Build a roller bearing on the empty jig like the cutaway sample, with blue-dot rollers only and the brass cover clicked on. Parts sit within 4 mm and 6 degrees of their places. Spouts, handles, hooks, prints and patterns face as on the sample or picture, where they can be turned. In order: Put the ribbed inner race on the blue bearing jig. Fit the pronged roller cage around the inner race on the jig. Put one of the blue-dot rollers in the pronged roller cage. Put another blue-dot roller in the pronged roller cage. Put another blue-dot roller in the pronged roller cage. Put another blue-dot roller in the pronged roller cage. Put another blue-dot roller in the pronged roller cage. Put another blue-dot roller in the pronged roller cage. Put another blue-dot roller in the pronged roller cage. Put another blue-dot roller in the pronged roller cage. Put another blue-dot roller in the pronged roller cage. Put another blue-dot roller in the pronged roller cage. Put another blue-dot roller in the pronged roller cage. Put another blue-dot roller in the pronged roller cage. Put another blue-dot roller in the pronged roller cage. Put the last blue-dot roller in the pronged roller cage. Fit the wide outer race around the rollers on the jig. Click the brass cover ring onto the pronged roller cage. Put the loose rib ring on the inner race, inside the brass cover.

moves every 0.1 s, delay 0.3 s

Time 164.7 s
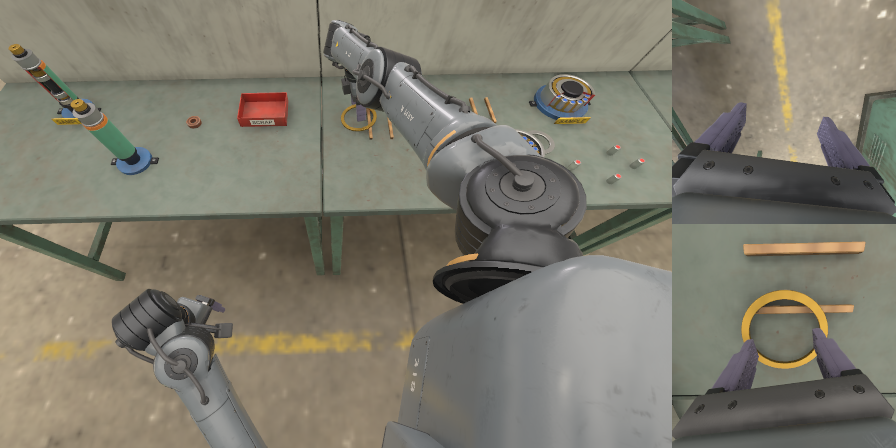C564 R518679441511599500520498402072e523591363 L430668263500600500472500404094e482643196 E427564

R499501501500499500500
hold
hold
hold
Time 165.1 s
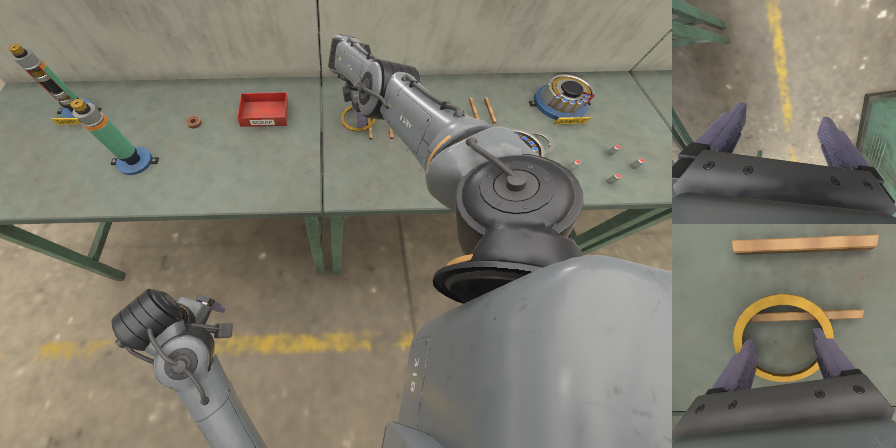C565 R519684441511599500519498402072e524594363 L430668263500600500472500404094e482643196 E427564

hold
hold
hold
hold
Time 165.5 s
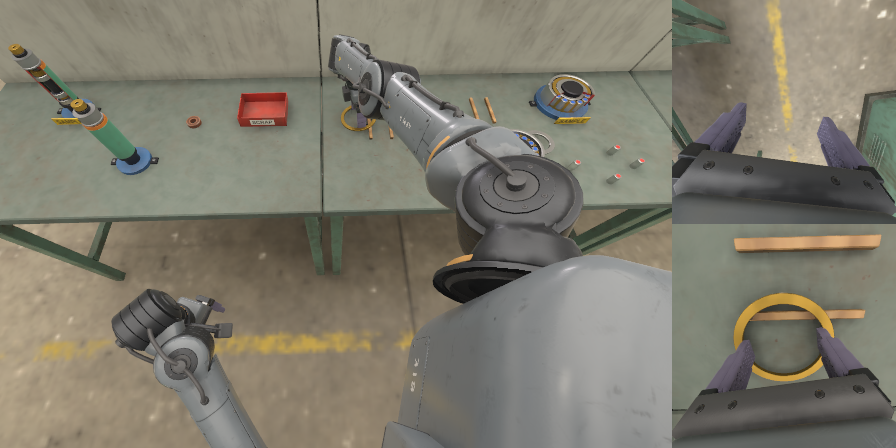C564 R519684441511599500520498402082e524595363 L430668263500600500472500404094e482643196 E427564

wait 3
R501494500
R501485500
R500470501500500501500
R502459500e503470508
R515460496500501501500e527457514
